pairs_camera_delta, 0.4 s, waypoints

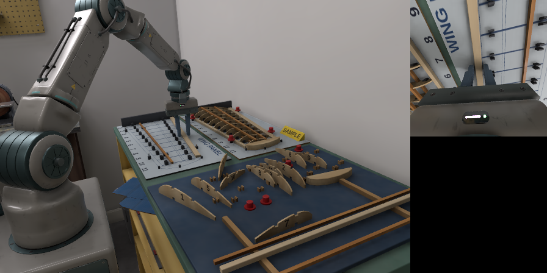R -77 -14 1148, 7 94 33, -96 15 -23, 22. Base. Camera 387, -7 -94 -34

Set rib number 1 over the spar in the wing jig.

position x=-3 y=-40 z=-41 rotation rx=-0.1 ry=-2.0 rz=-0.7
